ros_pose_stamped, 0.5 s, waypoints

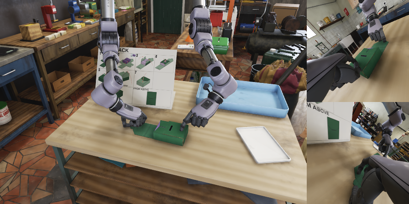R 446 -194 859, 1 8 -100, 15 98 8, 20, tips 18 22 108, 23 70 109, 5 43 74, -11 40 66, -27 37 60. L 558 42 897, 2 -20 -98, -41 89 -18, 0, tips 33 -79 95, 26 -109 121, 5 -40 64, -11 -38 59, -27 -36 55. Base. Camera 1217 -285 1467, -83 19 -53, 23 97 -1
right_pose: {position: {x: 0.4462, y: -0.1938, z: 0.8589}, orientation: {x: 0.077, y: 0.996, z: 0.042, w: 0.002}}
right_gripper: {position: 0.0197}
right_thumb: {thumb_x: 0.0180, thumb_y: 0.0220, thumb_z: 0.1079}
right_index: {index_x: 0.0230, index_y: 0.0701, index_z: 0.1094}
right_middle: {middle_x: 0.0050, middle_y: 0.0435, middle_z: 0.0742}
right_ring: {ring_x: -0.0113, ring_y: 0.0402, ring_z: 0.0659}
right_little: {little_x: -0.0270, little_y: 0.0375, little_z: 0.0596}
left_pose: {position: {x: 0.5583, y: 0.0416, z: 0.8966}, orientation: {x: 0.208, y: -0.973, z: 0.098, w: 0.013}}
left_gripper: {position: 0.0000}
left_thumb: {thumb_x: 0.0331, thumb_y: -0.0786, thumb_z: 0.0946}
left_index: {index_x: 0.0264, index_y: -0.1094, index_z: 0.1213}
left_middle: {middle_x: 0.0050, middle_y: -0.0400, middle_z: 0.0637}
left_ring: {ring_x: -0.0112, ring_y: -0.0375, ring_z: 0.0587}
left_little: {little_x: -0.0268, little_y: -0.0361, little_z: 0.0547}
base: {forward: 0.0000, left: 0.0000, turn_left: 0.000}

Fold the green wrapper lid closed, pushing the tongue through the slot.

right_pose: {position: {x: 0.4478, y: -0.1877, z: 0.8611}, orientation: {x: 0.079, y: 0.996, z: -0.040, w: -0.003}}
right_gripper: {position: 0.0200}
right_thumb: {thumb_x: 0.0124, thumb_y: 0.0226, thumb_z: 0.1090}
right_index: {index_x: 0.0228, index_y: 0.0708, index_z: 0.1089}
right_middle: {middle_x: 0.0050, middle_y: 0.0435, middle_z: 0.0744}
right_ring: {ring_x: -0.0113, ring_y: 0.0402, ring_z: 0.0660}
right_little: {little_x: -0.0270, little_y: 0.0375, little_z: 0.0597}
left_pose: {position: {x: 0.5548, y: 0.0451, z: 0.8898}, orientation: {x: 0.209, y: -0.974, z: 0.081, w: 0.016}}
left_thumb: {thumb_x: 0.0337, thumb_y: -0.0790, thumb_z: 0.0949}
left_index: {index_x: 0.0255, index_y: -0.1001, index_z: 0.1243}
left_middle: {middle_x: 0.0050, middle_y: -0.0400, middle_z: 0.0636}
left_ring: {ring_x: -0.0110, ring_y: -0.0376, ring_z: 0.0586}
left_little: {little_x: -0.0268, little_y: -0.0362, little_z: 0.0546}
base: {forward: 0.0001, left: 0.0002, turn_left: 0.001}
